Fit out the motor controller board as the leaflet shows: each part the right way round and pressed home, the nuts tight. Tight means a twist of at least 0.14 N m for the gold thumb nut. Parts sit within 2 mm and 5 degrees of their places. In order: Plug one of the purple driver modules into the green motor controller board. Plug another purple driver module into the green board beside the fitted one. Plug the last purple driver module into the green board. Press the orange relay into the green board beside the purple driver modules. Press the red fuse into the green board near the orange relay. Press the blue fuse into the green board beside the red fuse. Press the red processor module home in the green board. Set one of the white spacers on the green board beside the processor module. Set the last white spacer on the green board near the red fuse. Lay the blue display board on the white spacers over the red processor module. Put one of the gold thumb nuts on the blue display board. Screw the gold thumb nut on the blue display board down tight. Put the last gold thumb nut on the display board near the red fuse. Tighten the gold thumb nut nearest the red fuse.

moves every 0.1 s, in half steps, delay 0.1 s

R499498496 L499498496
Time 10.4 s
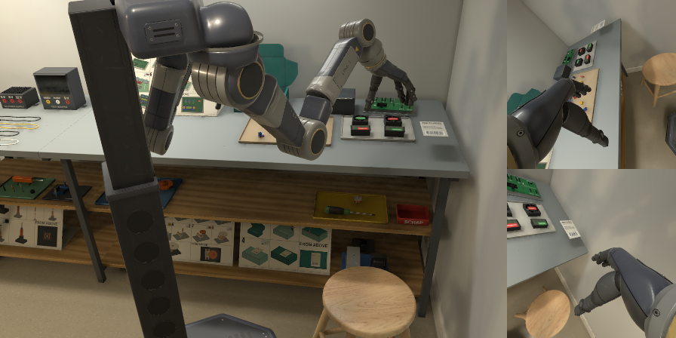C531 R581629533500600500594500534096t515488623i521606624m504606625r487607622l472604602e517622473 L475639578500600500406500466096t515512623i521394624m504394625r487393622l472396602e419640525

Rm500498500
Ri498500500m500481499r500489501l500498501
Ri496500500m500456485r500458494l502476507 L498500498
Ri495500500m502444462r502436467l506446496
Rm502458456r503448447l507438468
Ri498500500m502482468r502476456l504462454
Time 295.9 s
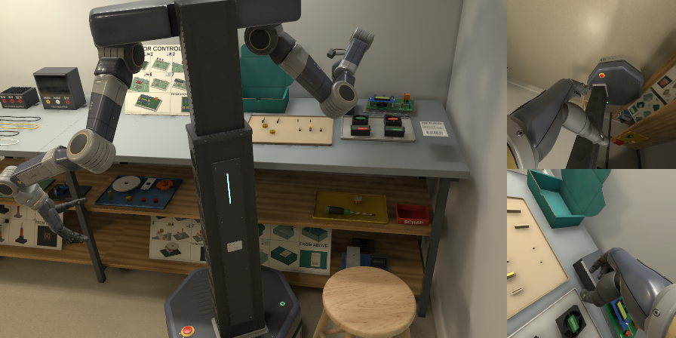C531 R568661655501600501462500593026t515517624i515573626m507543574r490540566l479539559e554638566 L353707525577538552507415552096t515512623i521394624m504394625r487393622l472396602e386635496

R393496462498452502500t500502500i500501500m499500500r500500499l499500500
R392498462498452502500i500502500
R391500460498452500500m500500501r500500501l500500501
R393500460498452500500
R395502461498450502500e497500495
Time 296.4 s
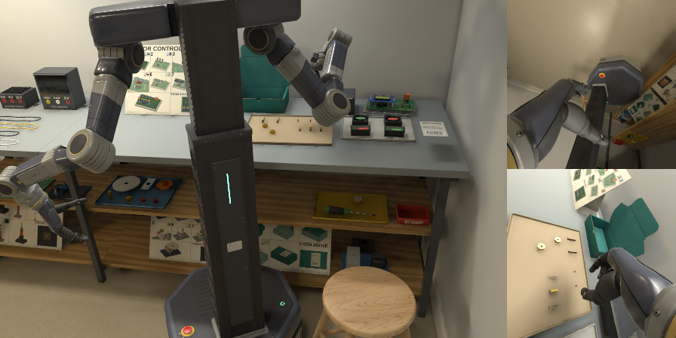C531 R539660644501600500425500566023t515520624i515573625m506543574r490540566l478539560e548642562 L353707525577538552507415552096t515512623i521394624m504394625r487393622l472396602e386635496

R400508462498446502500e510490498
R405518465498446502500e510496506
R414534470498456502500
R427552473500468502500
R449566480500484500500
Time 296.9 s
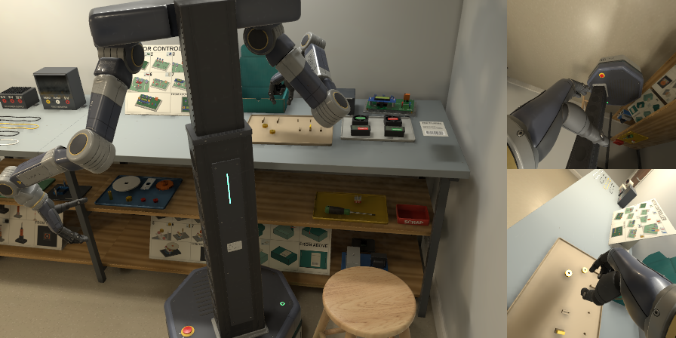C531 R512664634500600500403500525024t515520624i515574625m506543574r490540566l479539560e547643562 L353707525577538552507415552096t515512623i521394624m504394625r487393622l472396602e386635496

R469572488
R487566495
R498552498
R502536500
R502522502
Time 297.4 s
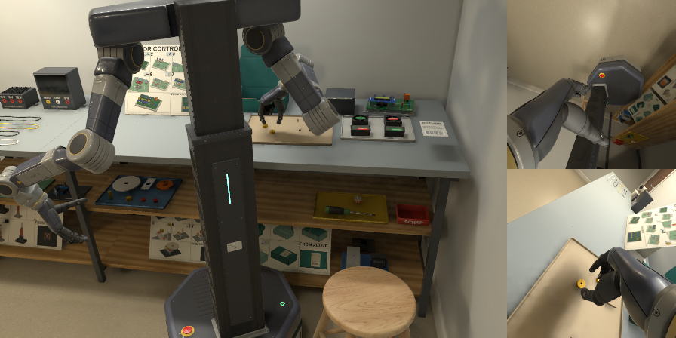C531 R504681631500600500402500518024t515520624i515574625m506543574r490540566l479539560e540646556 L353707525577538552507415552096t515512623i521394624m504394625r487393622l472396602e386635496

R500508502
R500502500
hold
hold
hold
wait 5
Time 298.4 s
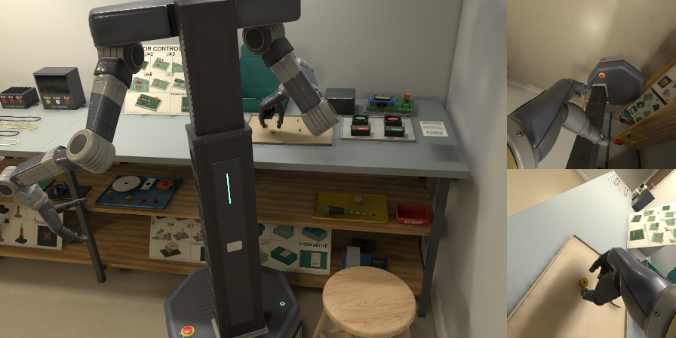C531 R504684631500600500402500518024t515520624i515574625m506543574r490540566l479539560e539646556 L353707525577538552507415552096t515512623i521394624m504394625r487393622l472396602e386635496

Rt500501500
R504510501t500505500i500496500
R506522501
R504522499i500496500
R500518500t500504499i500497499m500500499r500500499l500500499
R500512502t499500500i500498500m499500500
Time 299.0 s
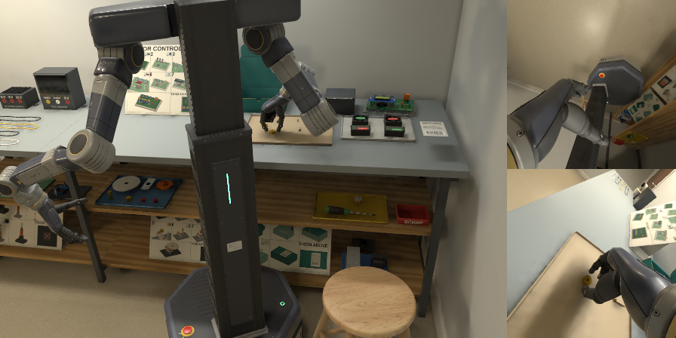C531 R505688631500600500402500518017t515525624i515570625m506543574r490540566l479539560e539646555 L353707525577538552507415552096t515512623i521394624m504394625r487393622l472396602e386635496

Rt500504499i500496499m500500499
R500502500t501508498i501492498m500500497r500500497l501501498
Rt500499500i499502500m500500501r500500501l501500500
Ri499503501m500500501r500500501l500500501
Rt499494502
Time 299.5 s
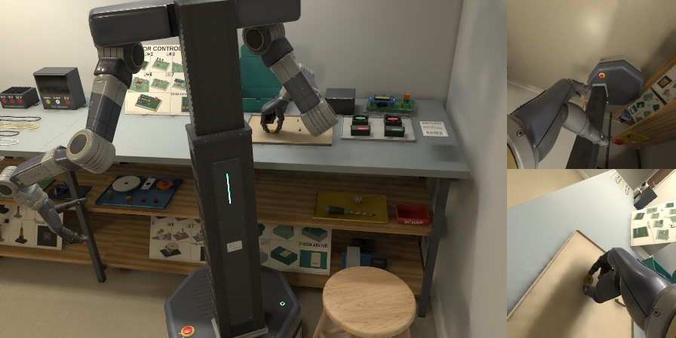C531 R504690631500600500402500518011t515529623i516566624m506543573r490540565l479539559e538646555 L353707525577538552507415552096t515512623i521394624m504394625r487393622l472396602e386635496

Rt500502501i500498501
Rt500505500i500496500
Rt500507500i500495500
Rt500506500i500494500
hold
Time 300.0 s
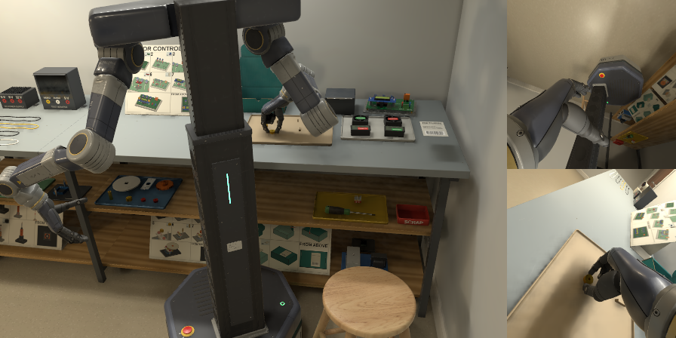C531 R504690631500600500402500518009t515531625i515565625m506543574r490540566l478539560e538646555 L353707525577538552507415552096t515512623i521394624m504394625r487393622l472396602e386635496

Rt500501499i500498499
Rt501506498i501494498m500500499r500500499l501500499
Rt501510497i502490497m500500497r500500497l501500497
Rt501512497i502490497
Ri501489497m500500497r500500497l501500497
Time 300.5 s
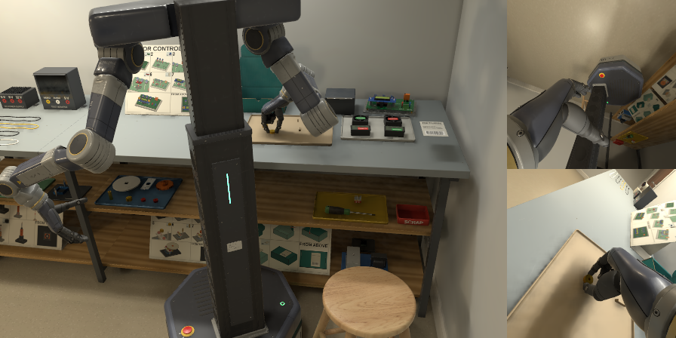C531 R505690631500600500402500518006t515532624i516563625m506543572r490540564l479539558e538646555 L353707525577538552507415552096t515512623i521394624m504394625r487393622l472396602e386635496

Rt501512497m500500497r500500497l501500497
R500494500m500500497r500500497
R500486500m500500497r500500497l500500498
R502478500m500500497r500500497l500500498
R502472500
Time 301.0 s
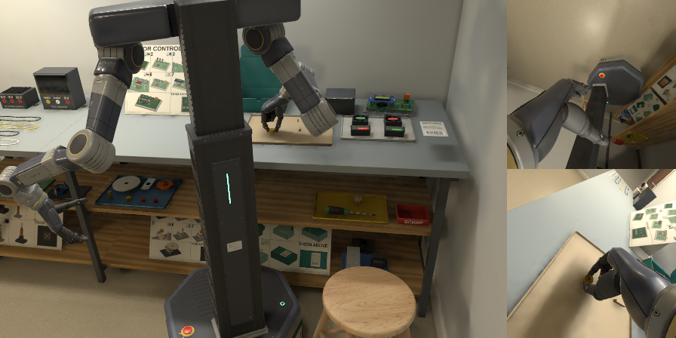C531 R504687631500600500402500518006t515533624i515563625m506544568r491540560l479539554e539646555 L353707525577538552507415552096t515512623i521394624m504394625r487393622l472396602e386635496

R500452502m500500497r499501498l500501498
R503428503e519496520
R514406507e534492536
R529396512498502502500m500501498r500501499l500501499e558472543
R547408520498514502500e568456528
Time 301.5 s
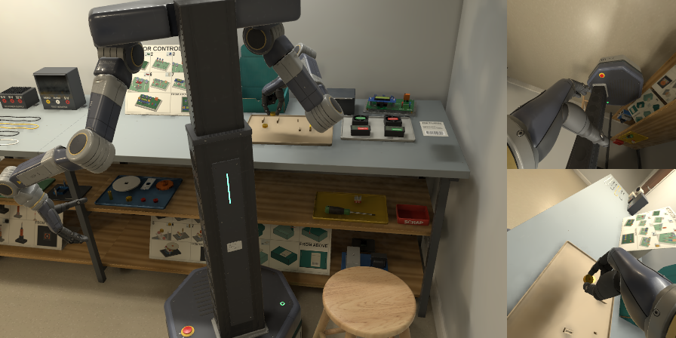C531 R507668632500600500402500518006t515533624i515563625m507544564r490540557l479540552e543645560 L353708525577538552507415552096t515512623i521394624m504394625r487393622l472396602e386635496

R566428529500530500500e550458514
R580454538500544500500r500502499l500501499e520478500
R591474542500554500500e500498498
R600488544500556500500
R602496545500552500500
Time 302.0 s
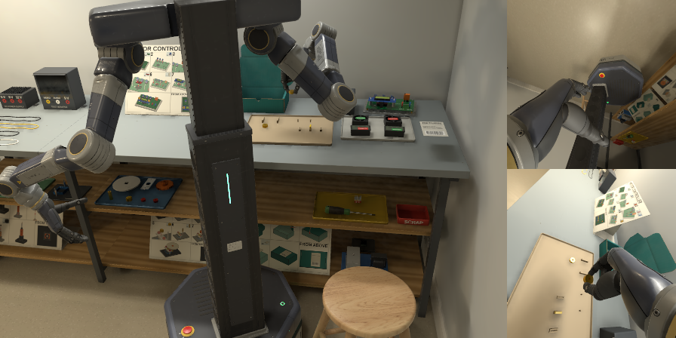C531 R527654641499600500415499552006t515533624i515563625m507545563r490543556l478542551e553638563 L353707525577538552507415552096t515512623i521394624m504394625r487393622l472396602e386635496

R604500547500550498500
R606502547500550498500
R606500547502552500500
R605500549502552498500e513494522
R605500549500550498500e513498532
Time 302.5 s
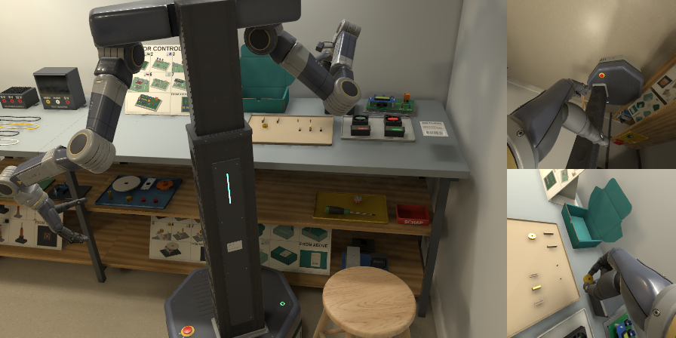C531 R556654654499600500449499586006t515533624i515563625m507545563r490543556l478542551e556635565 L353707525577538552507415552096t515512623i521394624m504394625r487393622l472396602e386635496

R604502547500550498500e515492532
R604502547502550498500
R604502547502552498500
R602504545500554498500
R598508544502554498500e511494543
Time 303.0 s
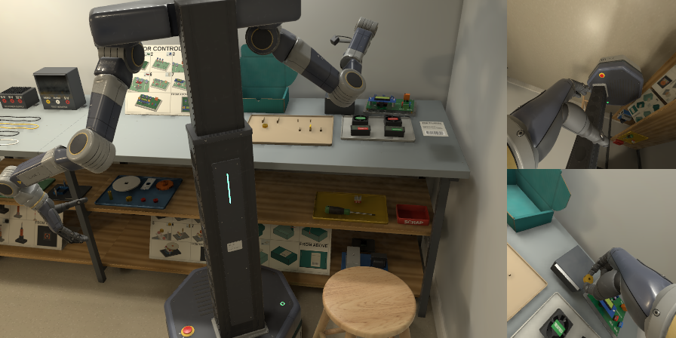C531 R584654667499600500495500600006t515533624i515563625m507545563r490543556l478542551e562631574 L353707525577538552507415552096t515512623i521394624m504394625r487393622l472396602e386635496

R590518540502552498500e500510549
R577534534500548498500e499508543
R561552528500530498500e497506531
R545566519
R524568509
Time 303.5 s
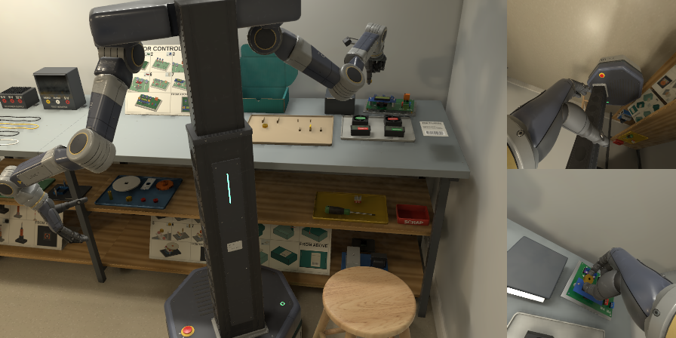C531 R605663676498600500533500595006t515533624i515563625m507545563r490543556l478542551e563631585 L353707525577538552507415552096t515512623i521394624m504394625r487393622l472396602e386635496

R507558505
R500540500
R498524498
hold
R500502500500500498500
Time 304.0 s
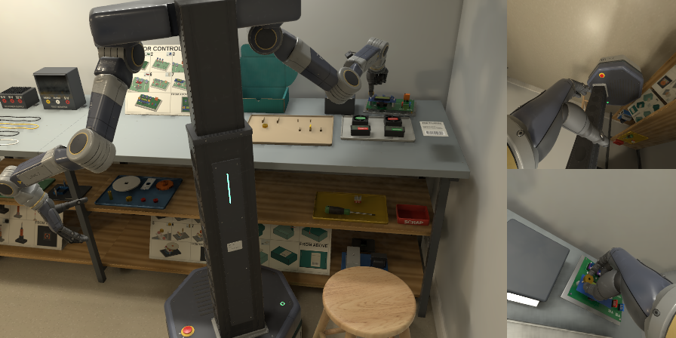C531 R607675677499600500533500595006t515533624i515563625m507545563r490543556l478542551e561634587 L353707525577538552507415552096t515512623i521394624m504394625r487393622l472396602e386635496

hold
hold
hold
hold
R498498498
hold
R498498498
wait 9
R498504498502500502500
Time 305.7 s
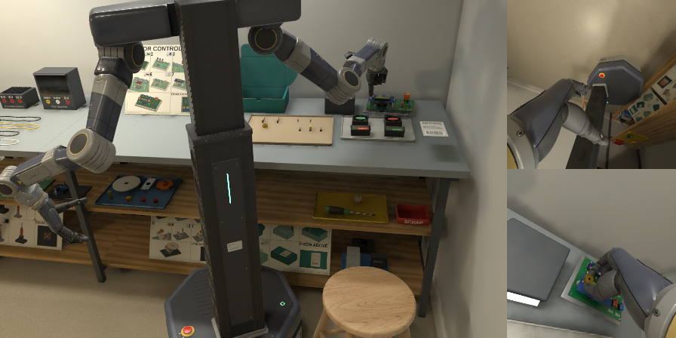C531 R607675677500600500533500595006t515533624i515563625m507545563r490543556l478542551e561634586 L353707525577538552507415552096t515512623i521394624m504394625r487393622l472396602e386635496

R498508498504500501500
R500508498
R500506500
R500506500
R498506500
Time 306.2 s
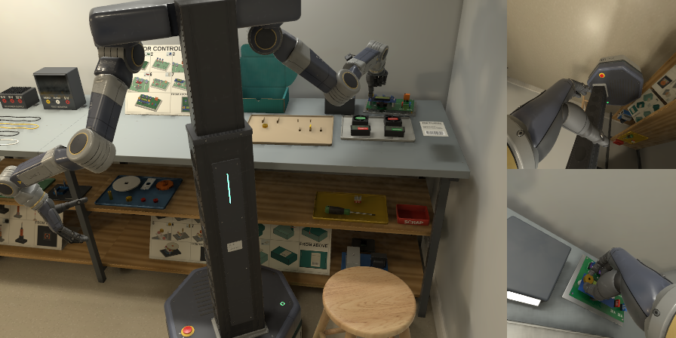C531 R607677677499600502533498595006t515533624i515563625m507545563r490543556l478542551e560635586 L353707525577538552507415552096t515512623i521394624m504394625r487393622l472396602e386635496

R500504498
R500506498
hold
R500502500
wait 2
Rt501506498i501494498m500500501r500500501l500500501
Rt500496500i500504500m500500502r500499502
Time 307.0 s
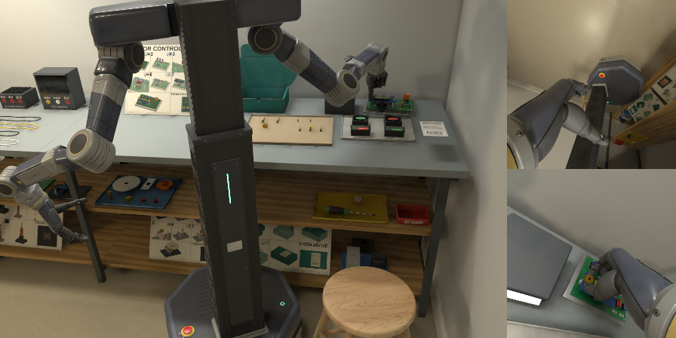C531 R607678677500600502533498595006t515533624i515563625m507545563r490543556l478542551e560636586 L353707525577538552507415552096t515512623i521394624m504394625r487393622l472396602e386635496

Rt498495500i501505500m500500503r500499503l500499502
Rt494497500i506503500m500500503l501499502
Rt489502500i511498500r500500502l501499502
Rt487506500i512494500m500500502
Rt491507500i508493500r500500502l500500501
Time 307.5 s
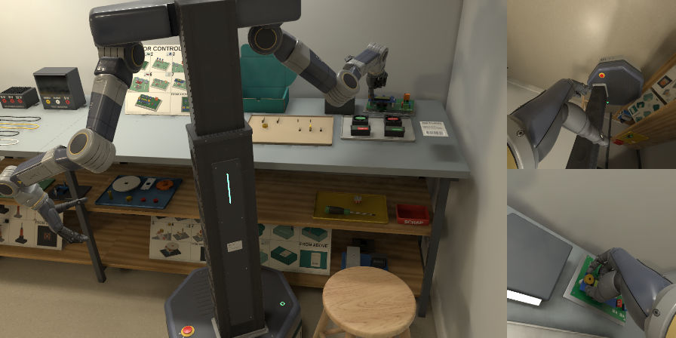C531 R607678677499600502533498595010t507530624i524566625m507545567r490542559l479541553e560636586 L353707525577538552507415552096t515512623i521394624m504394625r487393622l472396602e386635496

Rt499509500i502492499m500500502l500500501
Rt506513499i496489498
Rt509515498i494488497
Rt510510498i495492497l500500501
Rr500500501
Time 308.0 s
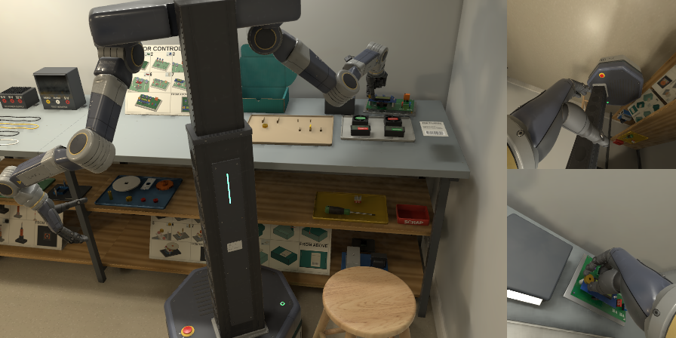C531 R607678677499600502533498595000t505536625i526558626m507544569r490542561l478541555e560636586 L353707525577538552507415552096t515512623i521394624m504394625r487393622l472396602e386635496

Ri495492497m500500501
Rt510510497i495492497
R500500500i494491496
Rt510512496
Rt510513495i496490496
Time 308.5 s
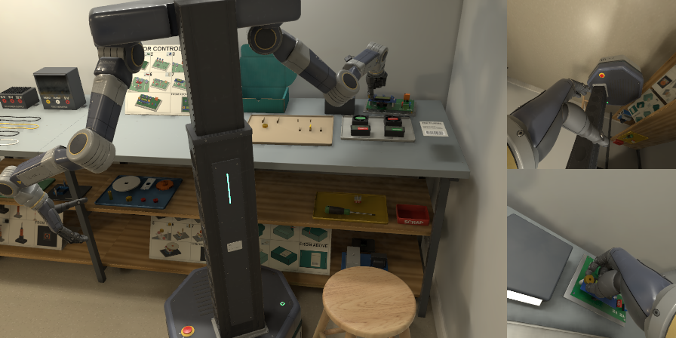C531 R607678677499600502532498595005t509533625i521561626m507544570r490542562l478541555e560636586 L353707525577538552507415552096t515512623i521394624m504394625r487393622l472396602e386635496

Ri497489496
Rt508514495
Rt503500499i498501500
Rt501497499i499504500
Rt500496500i499505500
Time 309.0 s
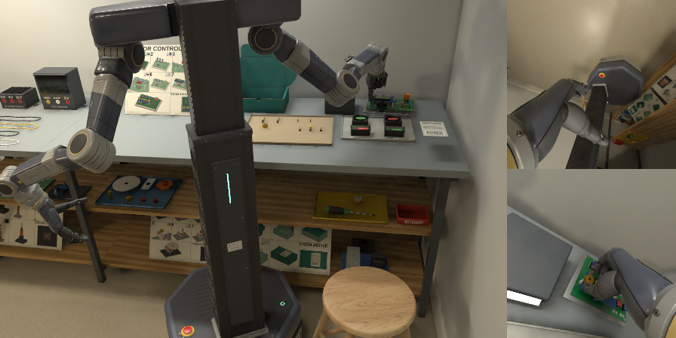C531 R607678677500600502532498595008t516531625i515564626m507545570r490542562l478541555e560636586 L353707525577538552507415552096t515512623i521394624m504394625r487393622l472396602e386635496

Rt496497500i503503500
Rt490500500i509500500
Rt486505500i513496500
Rt487507500i512494500
Rt495509500i505492500
